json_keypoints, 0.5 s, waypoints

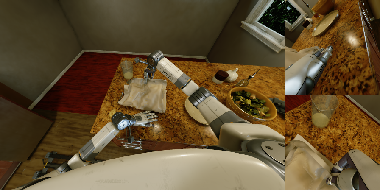R 624 -115 1083, -32 19 -93, 94 -8 -34, 0, tips 14 42 126, 19 54 127, 3 49 126, -13 47 122, -28 49 109. L 349 -54 950, 7 -11 -99, -22 97 -12, 30, tips 56 -104 74, 27 -144 97, 4 -154 102, -18 -145 97, -40 -123 85. Base. Head -9 53. Camera 123 -11 1598, 59 -10 -80, -16 -99 0
{"right": {"points": [662.4, -137.7, 1194.4, 614.2, -114.1, 1086.5, 632.9, -115.8, 1079.7], "thumb": [14.2, 42.4, 125.6], "index": [19.4, 54.3, 126.7], "middle": [2.9, 48.6, 125.8], "ring": [-12.7, 47.0, 122.0], "little": [-27.7, 48.9, 109.2]}, "left": {"points": [340.0, -40.8, 1068.5, 343.6, -29.6, 946.5, 354.3, -77.7, 952.5], "thumb": [55.7, -104.1, 74.1], "index": [26.6, -143.7, 96.7], "middle": [4.1, -153.7, 102.0], "ring": [-17.7, -145.3, 97.1], "little": [-39.9, -122.9, 85.3]}, "base": [0.0, 0.0, 0.000], "head": [-0.159, 0.926]}

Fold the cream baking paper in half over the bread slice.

{"right": {"points": [662.2, -138.0, 1194.4, 614.0, -114.4, 1086.6, 632.7, -116.1, 1079.7], "thumb": [16.8, 63.7, 117.6], "index": [19.4, 37.7, 120.2], "middle": [4.1, 42.4, 122.5], "little": [-28.0, 48.9, 108.9]}, "left": {"points": [377.6, -58.4, 1087.3, 394.7, -61.9, 966.0, 388.1, -109.6, 976.5], "thumb": [55.8, -103.7, 74.0], "index": [26.6, -143.7, 96.8], "middle": [4.8, -153.2, 101.6], "ring": [-17.8, -145.5, 96.9], "little": [-39.9, -122.8, 85.3]}, "head": [-0.161, 0.926]}
